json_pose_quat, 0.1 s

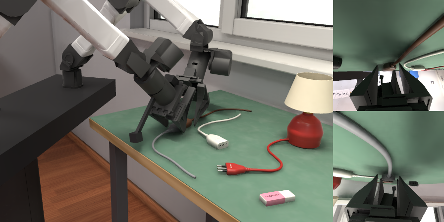R 454 101 15, 34 66 -67, -89 45 -1, 56. L 474 155 14, -11 -74 -66, 99 -13 -1, 56. Camera 608 -708 353, -20 92 -34, 97 22 3
{"right": {"position": [0.454, 0.101, 0.015], "rotation": [0.348, -0.480, 0.778, 0.206], "gripper": 0.056}, "left": {"position": [0.474, 0.155, 0.014], "rotation": [0.266, 0.685, 0.602, -0.312], "gripper": 0.056}}

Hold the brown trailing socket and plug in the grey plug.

{"right": {"position": [0.451, 0.098, 0.016], "rotation": [0.343, -0.481, 0.780, 0.205]}, "left": {"position": [0.473, 0.155, 0.018], "rotation": [0.262, 0.686, 0.601, -0.316]}}
